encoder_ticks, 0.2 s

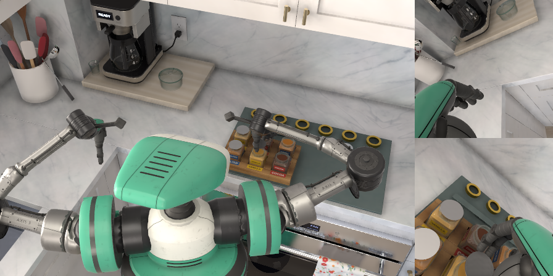R joints -26 105 42 132 69 -79 81, 444 -289 122, 0 1 -100, 91 -42 -1, 43, tips 15 17 124, 23 75 125, 7 76 126, -10 40 64, -21 39 59. L joints 111 78 -71 135 85 -92 57, 392 228 222, 0 0 -100, -100 0 0, 96, tips 15 12 123, 21 -106 124, 4 -106 125, -13 -107 122, -28 -104 102. Torso joints 252. Base. Camera -659 -8 1258, 71 -7 -70, -11 -99 -2
1747,3247,2529,3549,2832,1148,2967,43,15,17,124,23,75,125,7,76,126,-10,40,64,-21,39,59,3315,2931,1245,3586,3016,1005,2693,96,15,12,123,21,-106,124,4,-106,125,-13,-107,122,-28,-104,102,252,0,0,2048

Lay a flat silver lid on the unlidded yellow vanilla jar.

1742,3219,2518,3563,2809,1165,2976,42,15,18,124,23,75,125,7,75,125,-10,41,65,-21,39,58,3316,2931,1245,3586,3016,1005,2694,96,15,12,123,21,-106,124,4,-106,125,-13,-107,122,-28,-104,102,252,0,0,2048
